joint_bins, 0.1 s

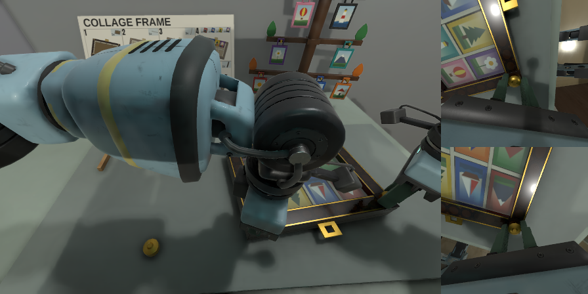R joints 117 80 -64 132 98 -101 19, 393 -356 65, 1 1 -100, 54 -84 0, 26. L joints 141 -1 -90 103 -78 87 -13, 377 -88 65, 0 0 -100, -89 45 0, 26. Torso joints 221. Base. Camera 252 -9 372, 71 -8 -70, -11 -99 0

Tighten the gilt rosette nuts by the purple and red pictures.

126 129 130 128 128 129 171 46 125 128 131 128 126 132 85 46 128 128 128 128
